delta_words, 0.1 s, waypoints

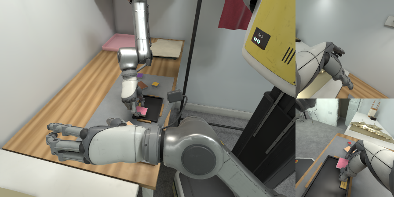R -33 510 507, 35 93 -10, -28 0 -96, 21, tips 15 24 122, 17 76 124, 7 47 73, -11 45 64. L -137 277 234, -66 39 64, 75 34 57, 104, tips 9 10 133, 25 -112 135, 7 -113 135, -11 -113 131. Base. Camera 555, -1 66 75, 100 1 0

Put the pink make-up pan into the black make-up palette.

R right 2 down 2 away 1 tipnear 1 tipright 3 close 15t499504499i501496498m500500500r500500499 L right 0 tipaway 0
